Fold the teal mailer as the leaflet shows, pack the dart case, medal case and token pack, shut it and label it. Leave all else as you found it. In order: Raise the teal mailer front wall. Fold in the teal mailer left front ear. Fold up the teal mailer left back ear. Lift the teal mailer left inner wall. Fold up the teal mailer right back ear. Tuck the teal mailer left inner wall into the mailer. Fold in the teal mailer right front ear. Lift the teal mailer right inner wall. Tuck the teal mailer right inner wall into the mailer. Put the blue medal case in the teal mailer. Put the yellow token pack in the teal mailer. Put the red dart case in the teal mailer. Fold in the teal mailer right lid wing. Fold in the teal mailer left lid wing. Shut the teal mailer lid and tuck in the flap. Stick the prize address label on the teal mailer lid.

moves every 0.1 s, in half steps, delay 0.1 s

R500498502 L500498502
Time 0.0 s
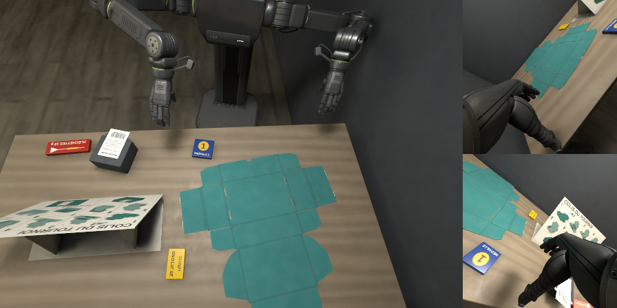C564 R456650363500600500485500401081t513490603i518589604m503590605r489590602l476588586e405604441 L590657386500600500515500599081t513510603i518411604m503410605r489410602l476412586e633639468

R500496502 L500496502
R498490502e500492498 L498488502e500490498
R497480503e500480500 L498478502e500478498
R497468503e500468500 L497466503e500466500
R499456504e500458500 L499456504e500458498
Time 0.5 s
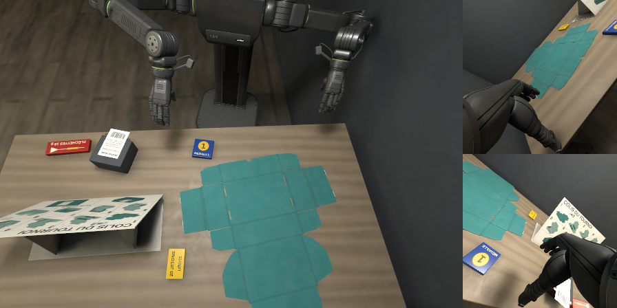C564 R456648363500600500485500401081t513490603i518589604m503590605r489590602l476588586e406601441 L590655386500600500515500599081t513510603i518411604m503410605r489410602l476412586e633637468

R500444502e500452498 L499444504e500450498
R500436502e502444498 L500436502e499444496
R498436502e502444500 L498436502e499442496
R497442503e502446500 L498442502e499444496
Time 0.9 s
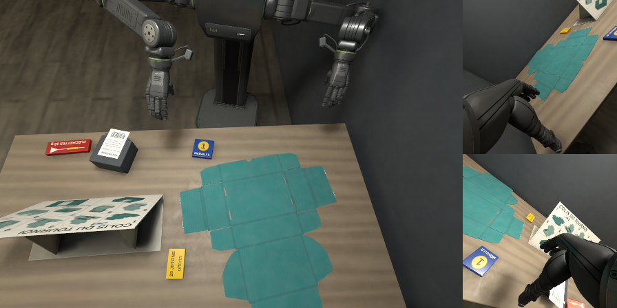C564 R456637363500600500485500401081t513490603i518589604m503590605r489590602l476588586e406592441 L590644386500600500515500599081t513510603i518411604m503410605r489410602l476412586e633628468

R497446503e500450500 L498446502e500448498
R498448502e500450498 L498446502e500448498
R500446502e500448498 L499444504e500446498
R500444502e500448498 L499444504e500446498
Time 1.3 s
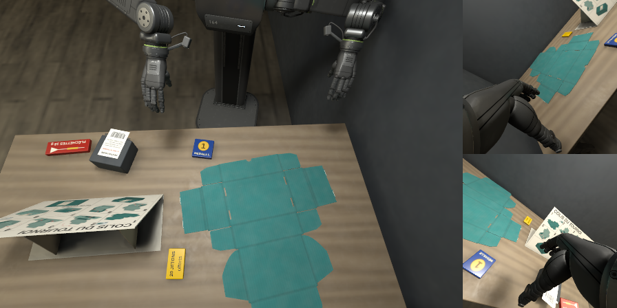C564 R456629363500600500485500401081t513490603i518589604m503590605r489590602l476588586e406583441 L590636386500600500515500599081t513510603i518411604m503410605r489410602l476412586e633619467

R499446504e500448498 L499448504e500446500
R497446503e500448498 L498446502e500444498
R497446503e500446500 L498444502e500444498
R498444502e502446498 L498442502e500444498
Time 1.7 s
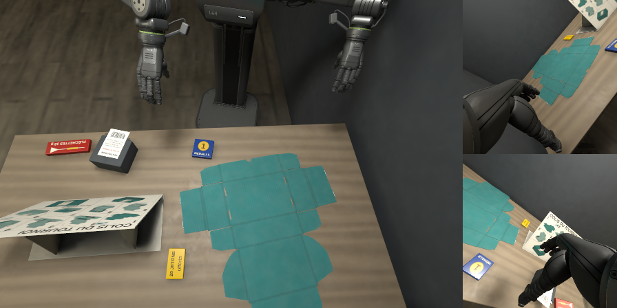C564 R456618363500600500485500401081t513490603i518589604m503590605r489590602l476588586e406574441 L590625386500600500515500599081t513510603i518411604m503410605r489410602l476412586e633609467

R500446502e502448498 L497446503e500446498
R500450502e500452498 L499450504e500450500
R499450504e500452498 L499450504e500450498
R497450503e500450498 L500448502e500448498
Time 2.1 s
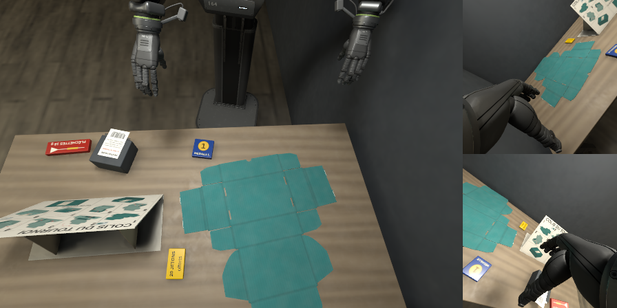C564 R456610363500600500485500401081t513490603i518589604m503590605r489590602l476588586e406565441 L590617386500600500515500599081t513510603i518411604m503410605r489410602l476412586e633600468

R497446503e500448500 L498446502e500446498
R498446502e500448498 L498446502e500446498
R498444502e500448498 L497444503e500444498
R500446502e500446498 L497444503e500444498
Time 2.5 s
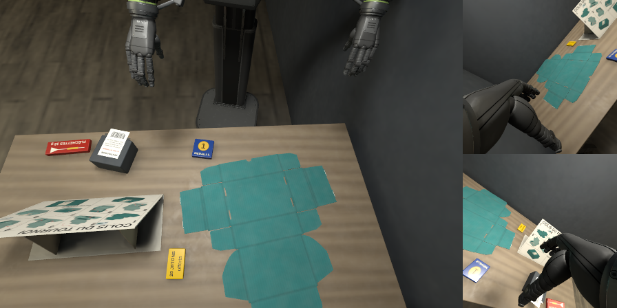C564 R456601363500600500485500401081t513490603i518589604m503590605r489590602l476588586e406555441 L590609386500600500515500599081t513510603i518411604m503410605r489410602l476412586e633591467

R499444504e500446498 L497444503e500444498
R499448504e500446498 L499446504e500444500
R497454503e500448498 L500452502e500446502
R497464503e500458498 L500462502e500454502
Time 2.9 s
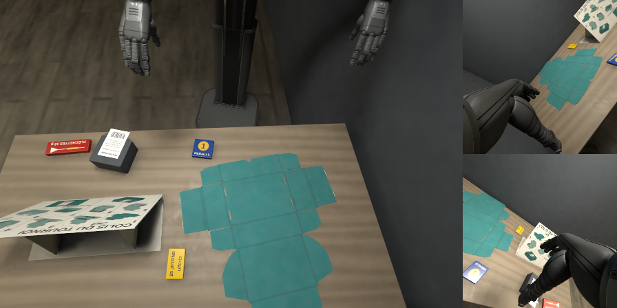C564 R456591363500600500485500401081t513490603i518589604m503590605r489590602l476588586e406546441 L590598386500600500515500599081t513510603i518411604m503410605r489410602l476412586e633582468

R497476503e500472498 L498476502e500468500
hold
L497494503
hold
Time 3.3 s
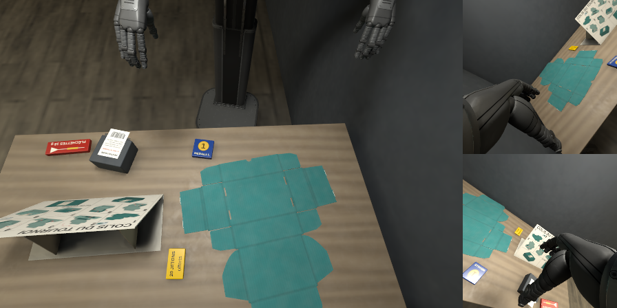C564 R456589363500600500485500401081t513490603i518589604m503590605r489590602l476588586e405542441 L590596386500600500515500599081t513510603i518411604m503410605r489410602l476412586e633578468

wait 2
R500498502500500498500
R508506502502500492500
R520522501506502483500
R539540501513504470500
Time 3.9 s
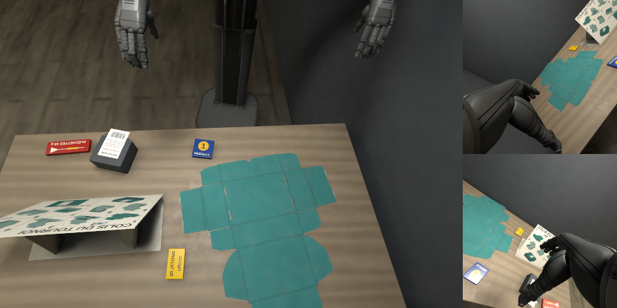C564 R457590363504600502485502401081t513490603i518589604m503590605r489590602l476588586e405543440 L590596386500600500515500599081t513510603i518411604m503410605r489410602l476412586e633578468

R555556500519506455500
R571570502526510440500
R585578503531516425500
R594580501539524412500
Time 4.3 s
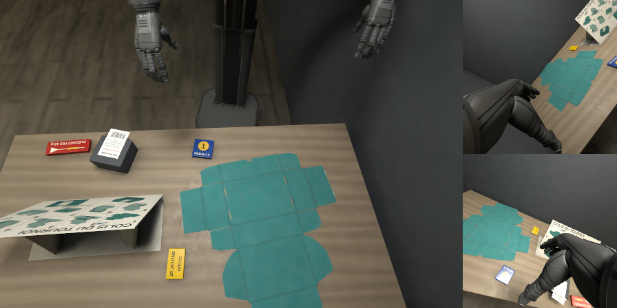C564 R470601363535593514483521404081t513490603i518589604m503590605r489590602l476588586e406553435 L590596386500600500515500599081t513510603i518411604m503410605r489410602l476412586e633578468

R599580498545534402500
R596578491554546391500
R585576480563560385500
R563580465570574381500
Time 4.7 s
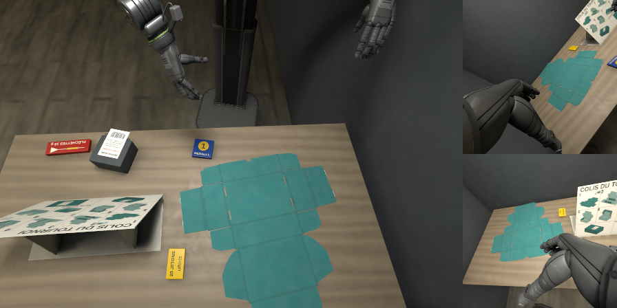C564 R489613362585548521486559421081t513490603i518589604m503590605r489590602l476588586e407573431 L590596386500600500515500599081t513510603i518411604m503410605r489410602l476412586e633578468

R532592450579586381500
R493616441587600380500
R450650439594612384500e520662546
R418682446602624388500
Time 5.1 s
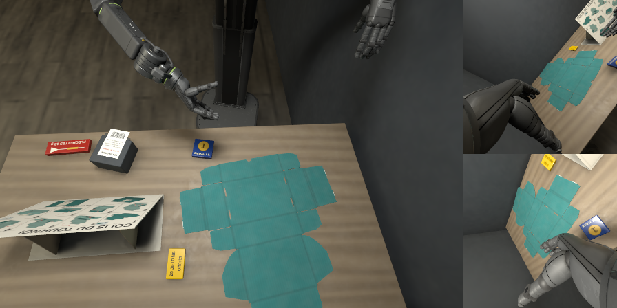C564 R492630351595480475509592463081t513490603i518589604m503590605r489590602l476588586e410601434 L590596386500600500515500599081t513510603i518411604m503410605r489410602l476412586e633578468

R419682453606634377500
R436670467611648363500
R447654490606654360500
R447638517597650372500
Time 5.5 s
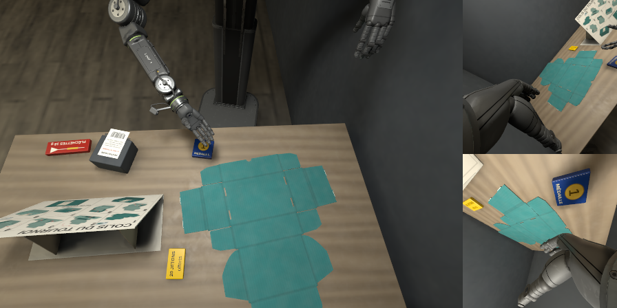C564 R478658341517475405564576491081t513490603i518589604m503590605r489590602l476588586e421626446 L590595386500600500515500599081t513510603i518411604m503410605r489410602l476412586e633578468

R434616544589644379500e591590562
R430584562587638372500e565560550
R440550573584626365500
R464524576577608368500
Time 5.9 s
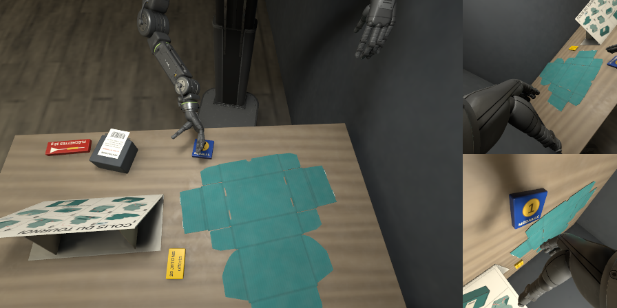C564 R464677349446543427584529455081t513490603i518589604m503590605r489590602l476588586e433639455 L590596386500600500515500599081t513510603i518411604m503410605r489410602l476412586e633578468

R491504576571588379500
R510490574563570393500e508510518
R521478568556556408500e503506513
R522472558548542425500
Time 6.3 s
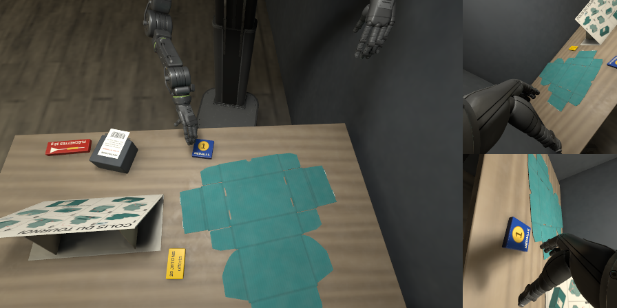C564 R465679364471593477565502424081t513490603i518589604m503590605r489590602l476588586e434641459 L590595386500600500515500599081t513510603i518411604m503410605r489410602l476412586e633578468

R519470550538530441500
R514472536528520457500
R509480525519512471500
hold
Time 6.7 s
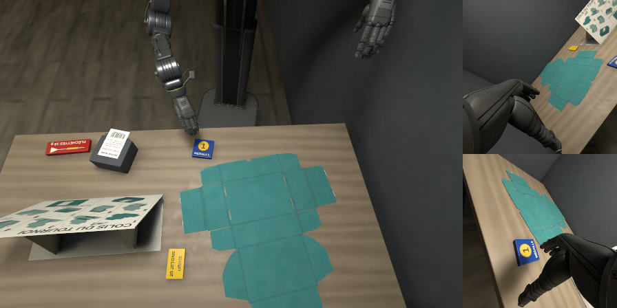C564 R469675371498600498554500416081t513490603i518589604m503590605r489590602l476588586e435642461 L590595386500600500515500599081t513510603i518411604m503410605r489410602l476412586e633578468

hold
hold
R500498502
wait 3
R497498503
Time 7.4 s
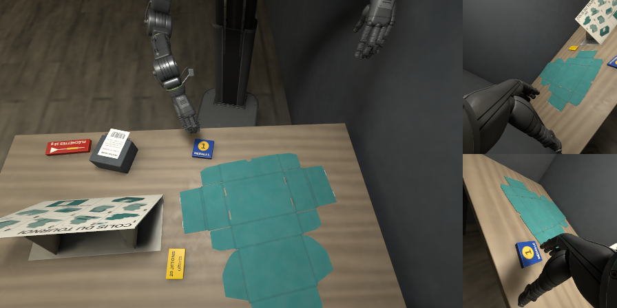C564 R469674372500600500553500415081t513490603i518589604m503590605r489590602l476588586e435642461 L590595386500600500515500599081t513510603i518411604m503410605r489410602l476412586e633578468

hold
hold
R497498503
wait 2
L500498502
L508506502498498500500
L520518501497494497500
R500498502 L538538503495490495500e500528527
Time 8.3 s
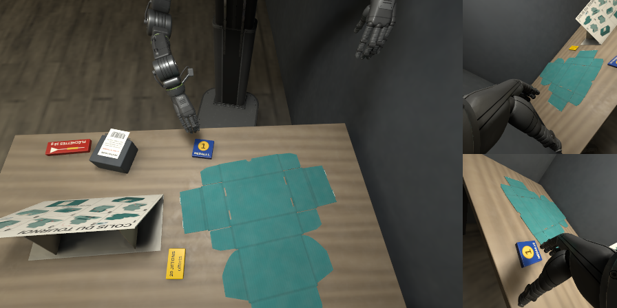C564 R469674372500600500553500415081t513490603i518589604m503590605r489590602l476588586e434642461 L593598386500600499513501599081t513510603i518411604m503410605r489410602l476412586e633578469

L554558504495488493500e498542534
L566582507494486492500e495560548
L570604510494484490500e490574553
L562628516494484490500e481592557
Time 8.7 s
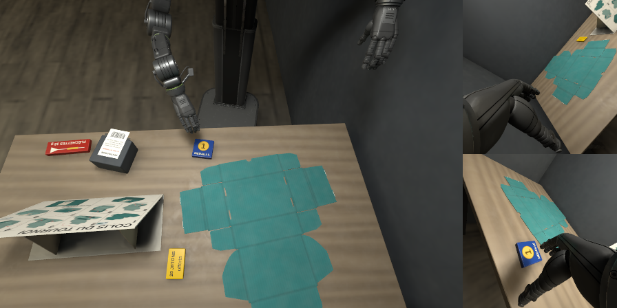C564 R469674372500600500553500415081t513490603i518589604m503590605r489590602l476588586e434642461 L603610386505600496506503600081t513510603i518411604m503410605r489410602l476412586e633588477

L540650522495488493500e469608556
L509668523497494495500e453624551
L470680524498500498500e437634541
L424686518500506502500e420642527
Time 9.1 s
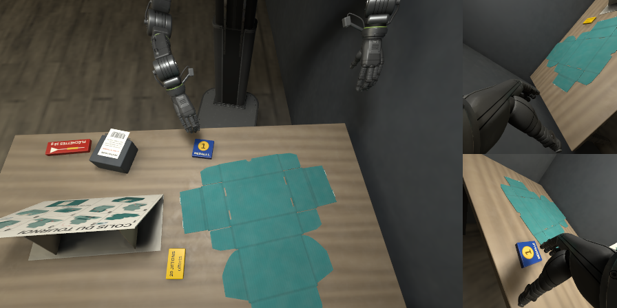C564 R469674372500600500553500415081t513490603i518589604m503590605r489590602l476588586e434642461 L607638390508600495501505600081t513510603i518411604m503410605r489410602l476412586e626608486

L374682512501512506500e401644510
L325664503502520511500e387638491
L282638495499528512500e375626473
L252604488497534514500e370612460
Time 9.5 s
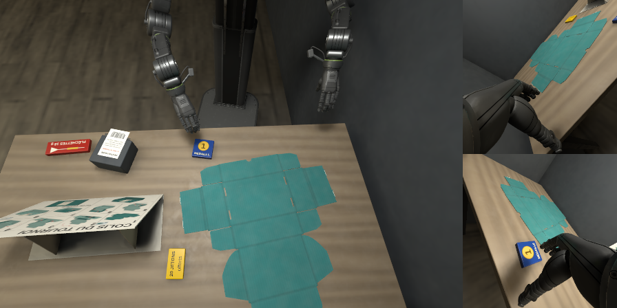C564 R469674372500600500553500415081t513490603i518589604m503590605r489590602l476588586e434642461 L581668390503600495510504599081t513510603i518411604m503410605r489410602l476412586e607632486

L236568487493538513500e368594451
L235532491489542512500
L249502496486542509500
L276480502484538509500
